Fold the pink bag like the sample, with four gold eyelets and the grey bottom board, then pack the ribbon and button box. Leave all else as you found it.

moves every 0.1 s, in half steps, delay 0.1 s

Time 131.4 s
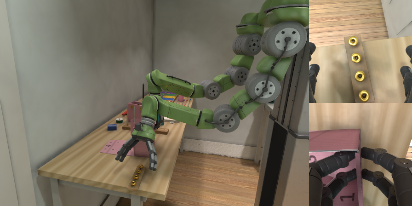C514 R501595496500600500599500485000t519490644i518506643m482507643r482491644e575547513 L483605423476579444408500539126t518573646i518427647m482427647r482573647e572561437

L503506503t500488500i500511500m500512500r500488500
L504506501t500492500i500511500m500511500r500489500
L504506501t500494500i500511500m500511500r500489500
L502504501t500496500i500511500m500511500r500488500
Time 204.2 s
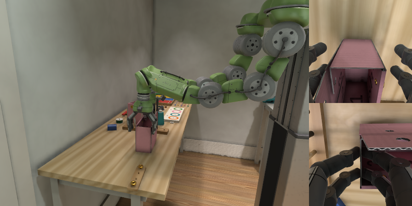C514 R494591517500600500484500401000t519495646i518506646m482506646r482495645e569543521 L486592476499600500401499517098t519557647i518443647m482444647r482557647e558540447

hold
hold
L506500500t500497500i500503500m500501500r500497500
L511500497t500492500i500509500r500491500
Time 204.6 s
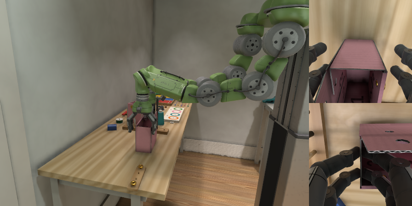C514 R494591517500600500484500401000t519495646i518506646m482506646r482495645e569543521 L486592476500600500401500517098t519557647i518443647m482445647r482557647e557539447

Lt500489500i500512500m500499500r500488500
L504500499t500500501i500503501m500505501r500497501
L502500501t500500501i500504501m500511501r500496501
Rt500529481i500458468m500460467 Lt500500501i500504501m500512501r500495501
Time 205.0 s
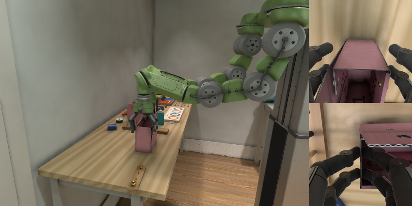C514 R494591517500600500484500401000t519495646i518506646m482506646r482495645e569543521 L487592476500600500401500517083t519550647i518451647m482447647r482550647e558540447

L502502501t500495500i500507500m500511500r500492500
L502504501t500493499i500508499m500511499r500490499
Lt500492499i500509499m500512499r500487499
L503504499t500493499i500509499m500514499r500486499
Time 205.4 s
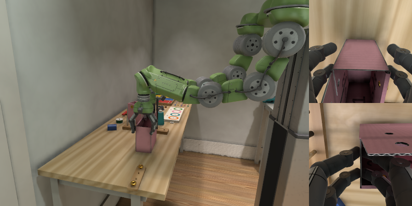C514 R494591517500600500484500401000t519495646i518506646m482506645r482495645e569543521 L487593476500600500401500517070t519545647i518459647m482454647r482547647e558540447

Lt500494499i500507499m500515498r500485499
Lt500503500i500492500m500501500r500497500
Lm500501500
Lr500496500
